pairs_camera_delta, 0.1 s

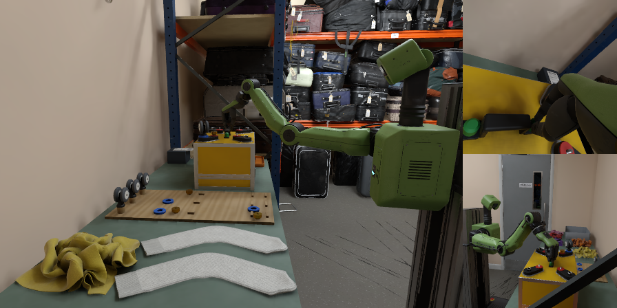R -13 -125 1359, -3 97 22, -81 -15 56, 0, tips 15 38 124, 16 55 125, 6 43 74, -10 40 66. Base. Camera 391, 0 -98 -20

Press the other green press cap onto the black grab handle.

position x=-2 y=+20 z=+5 rotation rx=-1.2 ry=+0.2 rz=-1.9 thumb thumb_x=+1 thumb_y=+0 thumb_z=+1 index index_x=-1 index_y=+3 index_z=+2 middle middle_x=+0 middle_y=+0 middle_z=+0 ring ring_x=+0 ring_y=+0 ring_z=+0 | base forward=+0 left=+0 turn_left=+0.0
